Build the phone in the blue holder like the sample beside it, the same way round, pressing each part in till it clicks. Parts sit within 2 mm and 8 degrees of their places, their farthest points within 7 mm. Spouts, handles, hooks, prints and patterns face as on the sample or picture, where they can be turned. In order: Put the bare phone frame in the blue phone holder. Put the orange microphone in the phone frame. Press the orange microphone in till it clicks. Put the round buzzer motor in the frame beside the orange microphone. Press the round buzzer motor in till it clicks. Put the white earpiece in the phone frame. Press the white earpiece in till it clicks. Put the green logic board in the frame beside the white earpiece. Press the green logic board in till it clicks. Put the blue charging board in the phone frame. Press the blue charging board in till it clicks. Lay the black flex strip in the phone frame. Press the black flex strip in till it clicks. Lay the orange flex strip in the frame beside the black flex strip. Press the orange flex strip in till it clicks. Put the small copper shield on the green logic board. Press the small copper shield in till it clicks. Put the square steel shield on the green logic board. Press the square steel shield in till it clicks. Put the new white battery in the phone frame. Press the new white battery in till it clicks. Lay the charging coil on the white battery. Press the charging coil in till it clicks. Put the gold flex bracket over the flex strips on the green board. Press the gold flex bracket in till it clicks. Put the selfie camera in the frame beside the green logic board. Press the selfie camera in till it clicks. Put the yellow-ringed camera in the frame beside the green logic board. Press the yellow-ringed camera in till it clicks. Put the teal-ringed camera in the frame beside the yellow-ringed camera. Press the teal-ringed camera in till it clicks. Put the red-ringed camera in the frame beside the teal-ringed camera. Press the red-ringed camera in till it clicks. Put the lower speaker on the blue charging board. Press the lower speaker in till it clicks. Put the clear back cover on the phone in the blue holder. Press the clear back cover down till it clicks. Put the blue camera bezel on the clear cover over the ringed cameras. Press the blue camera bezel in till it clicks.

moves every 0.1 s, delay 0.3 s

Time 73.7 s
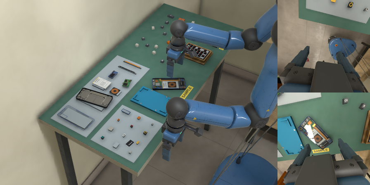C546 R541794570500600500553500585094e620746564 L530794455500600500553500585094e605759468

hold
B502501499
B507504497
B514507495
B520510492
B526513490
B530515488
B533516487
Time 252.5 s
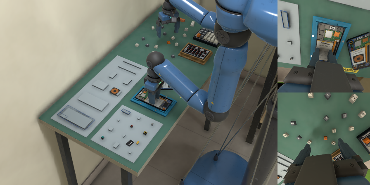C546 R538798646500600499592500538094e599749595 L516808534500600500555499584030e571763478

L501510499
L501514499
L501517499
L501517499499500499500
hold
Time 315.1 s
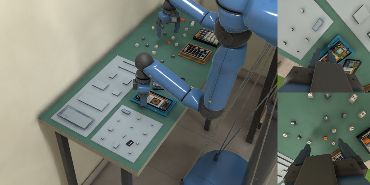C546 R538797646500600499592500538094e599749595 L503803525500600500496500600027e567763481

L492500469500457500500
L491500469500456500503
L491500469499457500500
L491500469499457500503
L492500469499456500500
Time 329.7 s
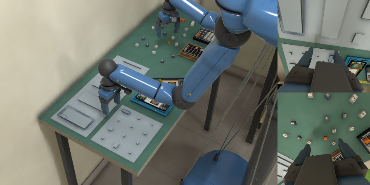C546 R538798646500600499592500538094e599749595 L465804518501600500557499582076e541758490

L451500491500501501500
L457501492
L466504494
L478505496
L488504499
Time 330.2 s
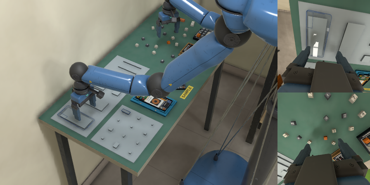C546 R538798646500600499592500538094e599749595 L438804513500600500558500581089e517745493

hold
L500500500
hold
hold
hold
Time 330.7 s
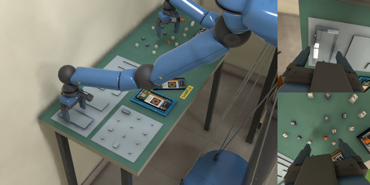C546 R538798646500600499592500538094e599749595 L429806512500600500559500581089e506735494

L500504500
L500508500500499500500
L500509500
L500508500
L501506499
hold
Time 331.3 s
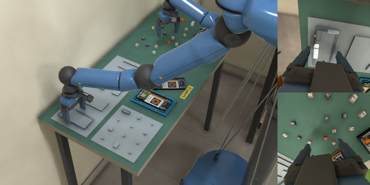C546 R538798646500600499592500538094e599749595 L429808512500600500558500581089e506734494

L501501500
L500500500500500500478
L500500500
hold
hold
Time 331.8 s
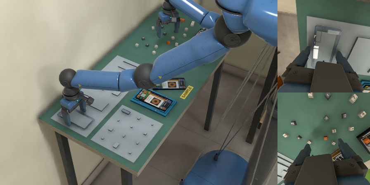C546 R538798646500600499592500538094e599749595 L429810512500600500558500582089e505734494

hold
hold
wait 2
L500497500
L501494500
L506489502
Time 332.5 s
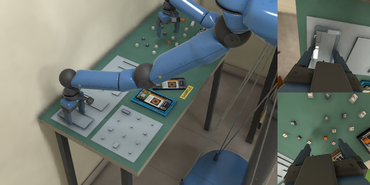C546 R538798646500600499592500538094e599749595 L429810512500600500558500582072e505734494

L512485504
L523486507500499500500
L534490510
L543494513
L547498515
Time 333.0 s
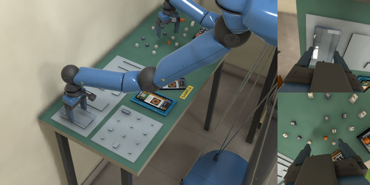C546 R538798646500600499592500538094e599749595 L433805513499600500558500582072e509738494

L549500516500499499500
L550501516
L550501516
L550500515
L549500515
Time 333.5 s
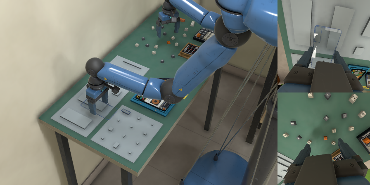C546 R538798646500600499592500538094e599749595 L458803520499600500556501583072e530752493

L549501516500499499500
L549500516
L548500516
L549500515
L548501515
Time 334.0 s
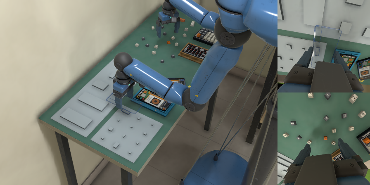C546 R538798646500600499592500538094e599749595 L485803528500600499556501583072e551760490

L541504513501499500500
L533507510
L522508507
L512508504500500499500
L505507502
